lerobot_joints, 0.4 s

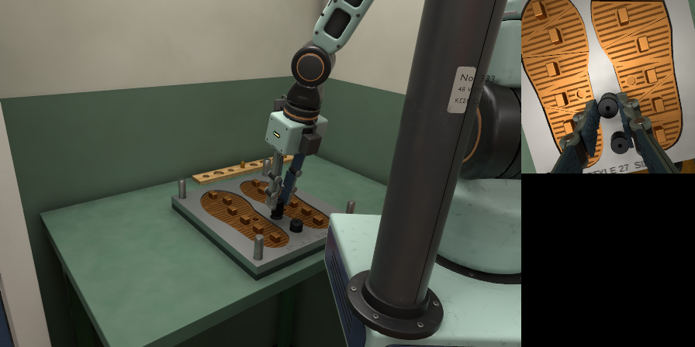R joints -2 21 36 138 -42 17 36, 339 215 930, 16 13 -98, 61 -79 0, 25. Torso joints 398. Base. Camera -376 280 1284, 92 -3 -39, -1 -100 5
{"j1.pos": -1.7, "j2.pos": 20.8, "j3.pos": 35.5, "j4.pos": 137.7, "j5.pos": -41.5, "j6.pos": 17.1, "j7.pos": 35.7, "grip.pos": 18, "t1.pos": 398.1, "forward.pos": 0.0, "left.pos": 0.0, "turn_left.pos": 0.0}

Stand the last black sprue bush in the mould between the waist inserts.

{"j1.pos": -3.6, "j2.pos": 20.7, "j3.pos": 33.6, "j4.pos": 138.2, "j5.pos": -43.1, "j6.pos": 15.8, "j7.pos": 37.4, "grip.pos": 10, "t1.pos": 398.1, "forward.pos": 0.0, "left.pos": 0.0, "turn_left.pos": 0.0}
